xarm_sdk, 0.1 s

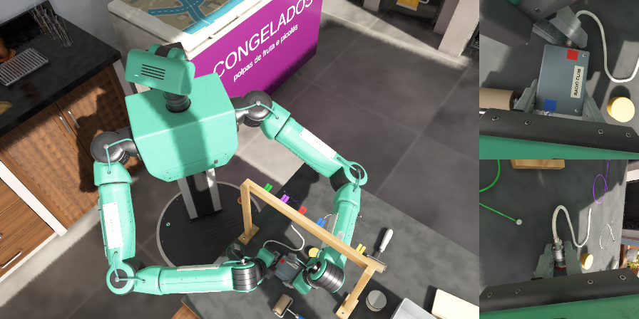R 489 159 831, -37 61 -70, -37 60 71, 17. L 564 195 826, -43 -26 -86, -51 86 0, 60. Base. Camera 939 -44 2047, -58 15 -80, 32 94 -6
right.set_servo_cartesian([489.1, 159.3, 831.2, 134.5, 0.3, -148.8])
right.set_gripper_position(133)
left.set_servo_cartesian([564.1, 195.1, 825.9, -179.8, -30.2, -149.2])
left.set_gripper_position(462)
base.move(0.0, 0.0, 0.0)

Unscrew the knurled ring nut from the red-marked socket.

right.set_servo_cartesian([489.2, 159.7, 830.1, 156.3, 0.0, -148.7])
right.set_gripper_position(0)
left.set_servo_cartesian([564.3, 194.8, 824.8, -179.6, -29.8, -149.0])
left.set_gripper_position(385)
base.move(0.1, 0.0, 0.0)
